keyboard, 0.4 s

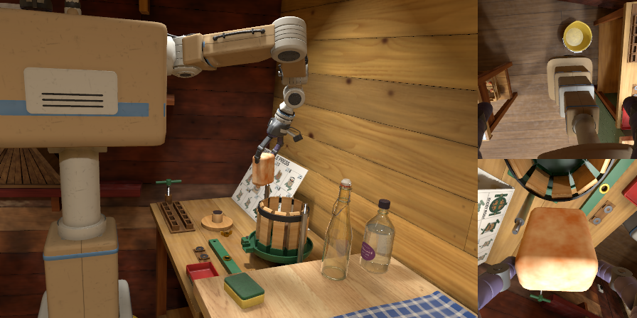R 110 319 1252, -29 93 23, -62 0 -78, 71, tips 0 -45 146, 0 43 146. L -658 -15 1305, 0 100 0, 94 0 33, 126, tips 0 75 146, 0 -74 147. Base. Camera 1476, 2 25 97, 100 -6 0

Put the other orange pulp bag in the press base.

R> d53 f28 s30 e26 x15
